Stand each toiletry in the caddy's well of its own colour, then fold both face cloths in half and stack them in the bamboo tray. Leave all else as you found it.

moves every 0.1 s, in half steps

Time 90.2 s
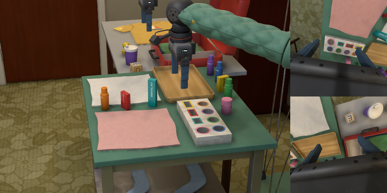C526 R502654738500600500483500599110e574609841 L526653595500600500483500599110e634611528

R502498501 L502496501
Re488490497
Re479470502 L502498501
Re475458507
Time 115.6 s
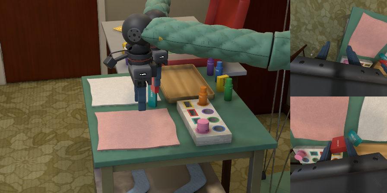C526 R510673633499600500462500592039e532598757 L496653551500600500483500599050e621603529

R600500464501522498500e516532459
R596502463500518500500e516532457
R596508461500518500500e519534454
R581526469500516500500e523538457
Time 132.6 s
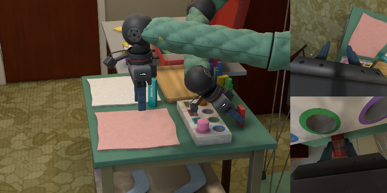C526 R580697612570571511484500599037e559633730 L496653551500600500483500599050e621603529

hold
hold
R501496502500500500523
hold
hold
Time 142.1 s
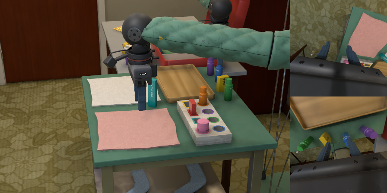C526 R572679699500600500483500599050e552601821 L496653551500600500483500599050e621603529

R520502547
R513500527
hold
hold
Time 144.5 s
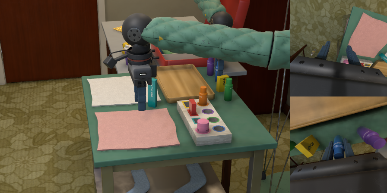C526 R575694705500600500483500599029e558606825 L496653551500600500483500599050e621603529

R502430501
R500414500e479464502
R499404487e470464489
R496406470e463470471
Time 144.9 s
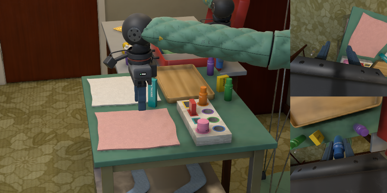C526 R574677704499600500483500599029e555600826 L496653551500600500483500599050e621603529

R494428442e454488441
R490454418e450504413
R488482403e452518397
R487500399e461524395
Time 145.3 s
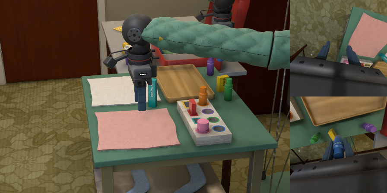C526 R572667687500600500483500599029e545600809 L496653551500600500483500599050e621603529

R488508401e469526396
R488508401e475524397
R488508403e481520399
R487508399e483518398
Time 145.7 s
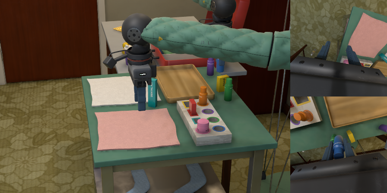C526 R569669665500600501483499599029e540605787 L496653551500600500483500599050e621603529

R487508399e488518397
R487510399e491516398
R487510401e495512401
R486508401e497510399
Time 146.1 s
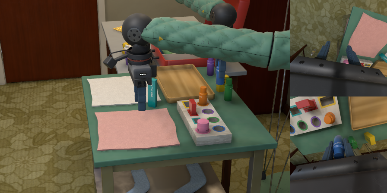C526 R566672642500600501483499599029e538608764 L496653551500600500483500599050e621603529

R488506403e501508402
R487506401e505506400
R487508401e509504401
R487508401e514502400
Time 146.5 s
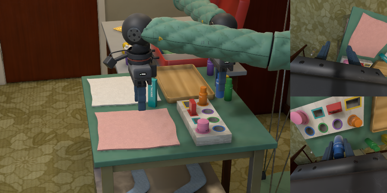C526 R563674620500600501483499599029e538609743 L496653551500600500483500599050e621603529

R488510403e518502401
R487512405e521502402
R489522414e525506411
R491530429e526508422
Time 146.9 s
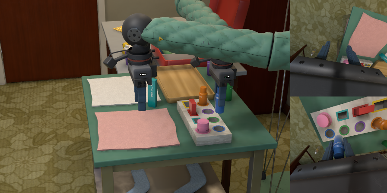C526 R560678599500600501483499599029e543610723 L496653551500600500483500599050e621603529

R496534455e523512446
R497530481e519512470
R499516496
hold
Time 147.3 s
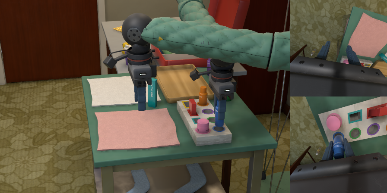C526 R559685592500600500483500599029e546612717 L496653551500600500483500599050e621603529

R501498502
hold
R501500502
R501506502
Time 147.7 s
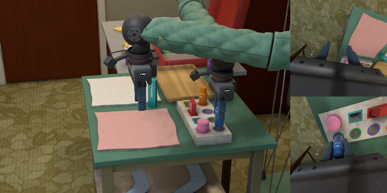C526 R559685592500600500483500599029e546612717 L496653551500600500483500599050e621603529

R501514502
R501516502
R501516502
R501518502
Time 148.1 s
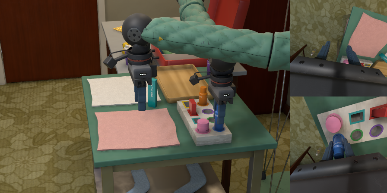C526 R559689592500600500483500599029e547614717 L496653551500600500483500599050e621603529

R501520502
R501518502
R501512502
hold
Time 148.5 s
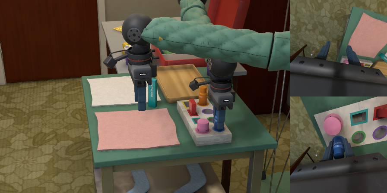C526 R558693592500600500483500599029e549616716 L496653551500600500483500599050e621603529

hold
R501498502500500500515
R501498502500500500511
hold
